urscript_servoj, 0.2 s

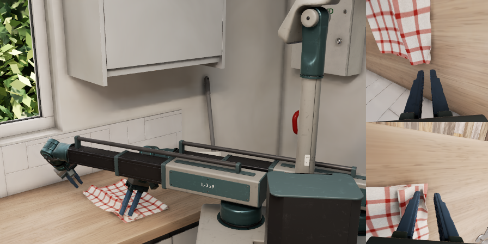R joints -70 144 171 19 -74 25, 252 591 945, -19 37 -91, -63 67 40, 28. L joints 70 168 195 35 -89 -22, 443 843 966, 54 -19 -82, -59 61 -53, 12. Torso joints 673. Camera -1239 206 1742, 95 11 -28, 11 -99 0
servoj([-1.2178, 0.144, 0.171, 0.3248, -1.2864, 0.4381]) # right
rq_move(166) # right
servoj([1.2183, 0.168, 0.195, 0.6104, -1.5599, -0.3764]) # left
rq_move(216) # left
set_torso([0.673])

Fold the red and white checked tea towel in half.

servoj([-1.2283, 0.158, 0.185, 0.2743, -1.3983, 0.4570]) # right
